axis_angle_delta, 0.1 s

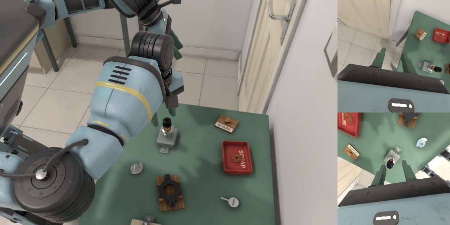R 528 30 134, 7 4 -100, -73 -68 -8, 44. L 539 282 168, 57 3 -82, 5 -100 0, 44. Base. Camera 609 -444 662, -10 68 -73, 99 13 -1

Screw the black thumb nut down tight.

right position: -0.7 -4.5 0.6; rotation: 0.05 -0.47 0.88 16.0
left position: 0.0 0.0 0.0
